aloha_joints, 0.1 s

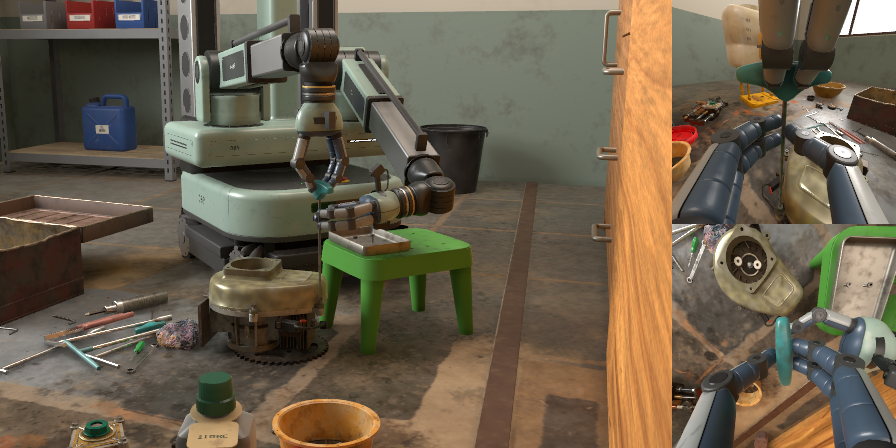R joints 6 96 197 0 -96 -101, 660 -236 343, 0 0 -100, -8 100 0, 12, tips 0 -15 145, 12 15 146, -12 14 146. L joints -14 71 266 87 -79 -18, 660 -228 277, -8 -99 -11, -100 8 0, 0, tips 0 8 145, 12 -9 147, -12 -9 147. Torso joints 18. Camera 1989 -900 585, -87 45 -21, 46 89 0
[-0.243, 1.240, 0.266, 1.518, -1.386, -0.318, 0.00, 0.000, 0.008, 0.145, 0.012, -0.009, 0.147, -0.012, -0.009, 0.147, 0.110, 1.670, 0.197, 0.004, -1.672, -1.759, 0.10, 0.000, -0.015, 0.145, 0.012, 0.015, 0.146, -0.012, 0.014, 0.146, 0.018]

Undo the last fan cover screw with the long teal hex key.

[-0.243, 1.240, 0.266, 1.518, -1.386, -0.318, 0.00, 0.000, 0.003, 0.143, 0.012, -0.004, 0.145, -0.012, -0.005, 0.145, 0.110, 1.684, 0.199, 0.004, -1.686, -1.724, 0.14, 0.000, -0.019, 0.145, 0.012, 0.019, 0.146, -0.012, 0.018, 0.146, 0.018]
